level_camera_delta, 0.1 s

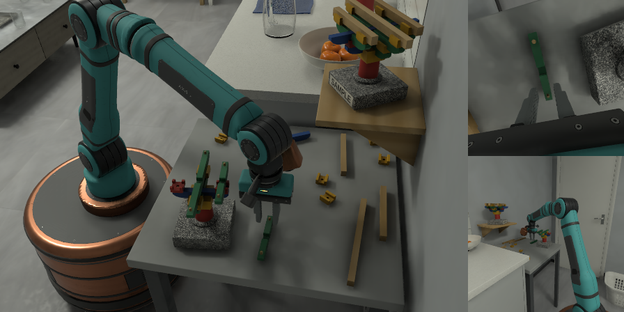R 26 754 687, 0 100 0, -97 0 24, 27. Base. Camera 805, -4 64 77, 100 7 0

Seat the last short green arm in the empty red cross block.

R500509500 B500500500
